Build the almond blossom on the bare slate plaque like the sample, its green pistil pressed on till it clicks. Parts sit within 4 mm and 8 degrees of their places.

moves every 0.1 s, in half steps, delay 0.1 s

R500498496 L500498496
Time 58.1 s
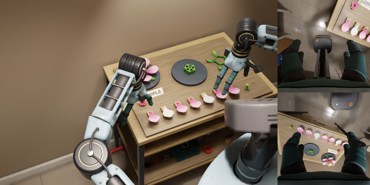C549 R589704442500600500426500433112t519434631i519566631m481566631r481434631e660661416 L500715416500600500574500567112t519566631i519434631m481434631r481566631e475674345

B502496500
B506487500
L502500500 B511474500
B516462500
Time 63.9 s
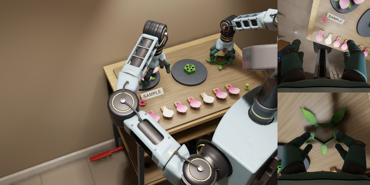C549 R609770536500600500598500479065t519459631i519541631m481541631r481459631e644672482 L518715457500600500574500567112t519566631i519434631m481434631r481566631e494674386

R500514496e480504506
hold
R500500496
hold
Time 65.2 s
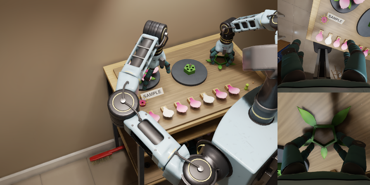C549 R609772536500600500598500479059t519463631i519539630m481535631r481466631e642672483 L518715457500600500574500567112t519566631i519434631m481434631r481566631e494674386

Rm500495500r500505500
Rm500495500r500505500
Rm500495500r500505500
Rm500495500r500505500
Rm500495500r500505500
Rm500495500r500506500
Rm500495500r500506500
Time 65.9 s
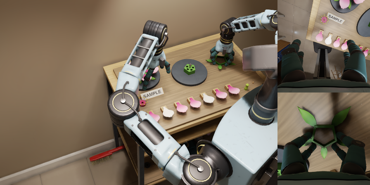C549 R609772536500600500598500479060t519463631i519539631m481529631r481472631e642672483 L518715457500600500574500567112t519566631i519434631m481434631r481566631e494674386

Rm500494500r500506500
Rm500494500r500506500
Rm500494500r500506500
Rm500494500r500506500
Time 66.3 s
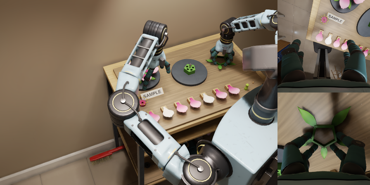C549 R609772536500600500598500479060t519463631i519539631m481524631r481477632e642672483 L518715457500600500574500567112t519566631i519434631m481434631r481566631e494674386

Rm500494500r500506500
Rm500494500r500506500
Rm500494500r500506500
Rm500499500r500507500
Rt500501500m500497499r500503499
Rt500505499i500492499m500491497r500508496
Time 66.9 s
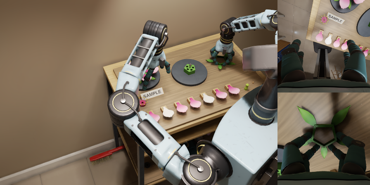C549 R609771536500600500598500478060t519463631i519539631m481520632r481483632e642672483 L518715457500600500574500567112t519566631i519434631m481434631r481566631e494674386

Rt500510499i500485498m500485495r500514494
Rt500512498i500482497m500483493r500517493
Rm500485494r500514494
Rr500513495
Rm500487495r500512495
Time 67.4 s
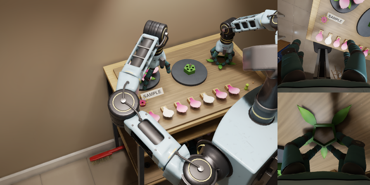C549 R609772536500600500598500478056t519465631i519537631m481515630r481487630e642672483 L518715457500600500574500567112t519566631i519434631m481434631r481566631e494674386

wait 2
R500488498
R498472496
R493442495
R485418487
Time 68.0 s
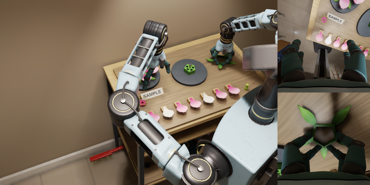C549 R609771537500600500598500478056t519465631i519537631m481515630r481487630e643671482 L518715457500600500574500567112t519566631i519434631m481434631r481566631e494674386

R462408475
R432416462
R403440449
R382462438498500500500
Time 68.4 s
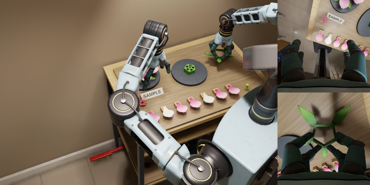C549 R601755533500600501598500478056t519465631i519537631m481515630r481487630e643662480 L519715457500600500574500567112t519566631i519434631m481434631r481566631e494674386

R373482431
R371492429498502500500
R382500434498502500500e422498505
R396502443e436510506
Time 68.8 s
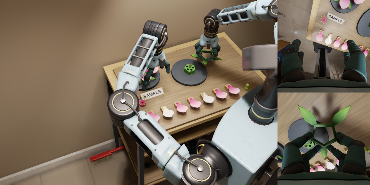C549 R580752522501600500598499478056t519465631i519537631m481515630r481487630e629658480 L518715457500600500574500567112t519566631i519434631m481434631r481566631e494674386

R422504457i500482497r500511496e454518506
R447506469
R470506483
R485506489
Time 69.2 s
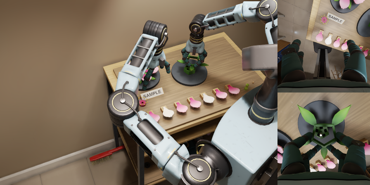C549 R567753515501600500597499478056t519465631i519537631m481515630r481487630e623659480 L518715457500600500574500567112t519566631i519434631m481434631r481566631e494674386

R495504494
hold
hold
hold
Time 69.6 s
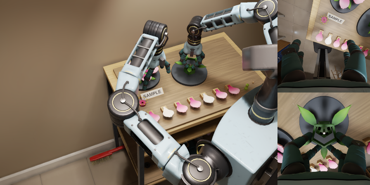C549 R566754514500600499597500478056t519465631i519537631m481515630r481487630e623660480 L518715457500600500574500567112t519566631i519434631m481434631r481566631e494674386

hold
hold
R499496494
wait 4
R502512500
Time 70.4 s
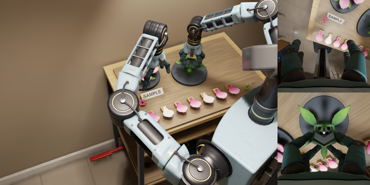C549 R566754514500600500597500478056t519465631i519537631m481515630r481487630e623660480 L518715457500600500574500567112t519566631i519434631m481434631r481566631e494674386

R502526500502502500500
R502538500
R500542498i501482497m501488496r501510497
R500534498
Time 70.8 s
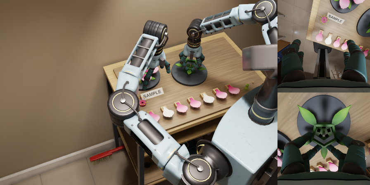C549 R566759514500600500597500477056t519465631i519537631m481515630r481487630e622661481 L518715457500600500574500567112t519566631i519434631m481434631r481566631e494674386

R500524498
R500512498
hold
hold
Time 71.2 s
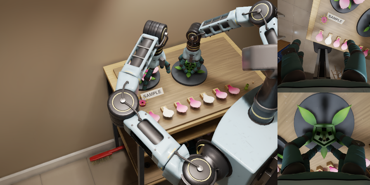C549 R566763515500600500597500477056t519465631i519537631m481515631r481486631e620664481 L518715457500600500574500567112t519566631i519434631m481434631r481566631e494674386

hold
R500508496
R502520496
R502524496
R500520496t499508499i501487498m501491497r501508497
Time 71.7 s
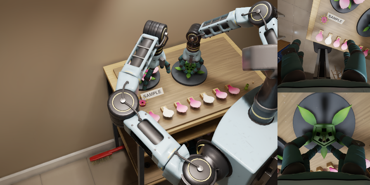C549 R566765514500600500597500477056t519465631i519537631m481515631r481487631e619665482 L518715457500600500574500567112t519566631i519434631m481434631r481566631e494674386

Rt500503500i500496500m500497499r500503499
Rt500499500i500501500m500501500r500499500
Rt500497500i500503500m500503500r500497500
Rt500495500i500505500m500505500r500495500
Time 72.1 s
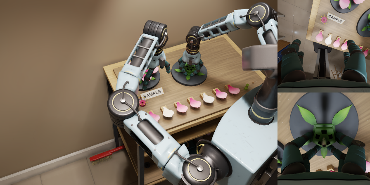C549 R566767514500600500597500477059t519464631i519539631m481517631r481485631e618666482 L518715457500600500574500567112t519566631i519434631m481434631r481566631e494674386

Rt500490500i500509500m500524500r500476500
Rt500493500i500507500m500522500r500476500
Rt500499500i500501500m500516500r500482500
Rt500505500i500495500
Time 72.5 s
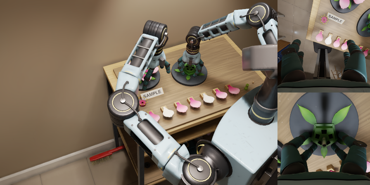C549 R566767514500600500597500477075t519455631i519546631m481536631r481466631e618666482 L518715457500600500574500567112t519566631i519434631m481434631r481566631e494674386

Ri500493500
R502498496
hold
R502496498
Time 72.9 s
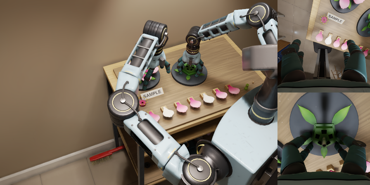C549 R566767514500600500597500477063t519460631i519540631m481539631r481461631e618666482 L518715457500600500574500567112t519566631i519434631m481434631r481566631e494674386

R502496498
hold
hold
R500484496
R502468496t500505500i500495500m500495500r500505500
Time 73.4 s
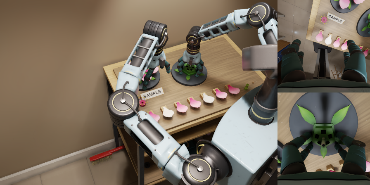C549 R566767514500600500597500477063t519460631i519540631m481539631r481461631e619666482 L518715457500600500574500567112t519566631i519434631m481434631r481566631e494674386

R507442489498498500500
R516428478496492500500t500505500i500495500m500495500
R536428457490480501500t500505500i500495500m500495500r500505500
R558444432482468502500t500505500i500495500m500495500r500505500
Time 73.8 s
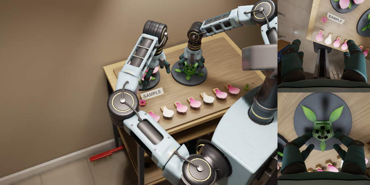C549 R567758513500600499598500479053t519466631i519535631m481534631r481466631e625659480 L518715457500600500574500567112t519566631i519434631m481434631r481566631e494674386

R578468409476458500500t500502500m500496499r500504499
R591488393470450501500t500506499i500490498m500490498r500510498
R598502385468446499500t500502500i500496499m500496499r500504499
R596508383468446497500t499500500i500501500m500501500r500499500
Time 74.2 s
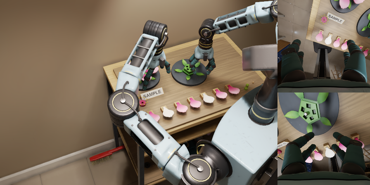C549 R581752498500599486600500504040t519471630i519528630m481527630r481473630e642658478 L518715457500600500574500567112t519566631i519434631m481434631r481566631e494674386

R587514392471450495500i500503501m500504501r500496501
R574518407475458492500
R556524431481470494500
R536528455488480495500
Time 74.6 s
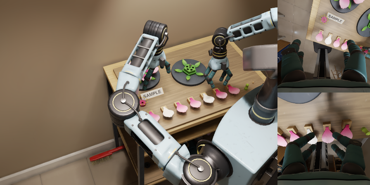C549 R595755480509596472595500531043t518470631i519530631m481530631r481470631e652661476 L518715457500600500574500567112t519566631i519434631m481434631r481566631e494674386

R520526476
R509518489
R503510494498498498500
hold
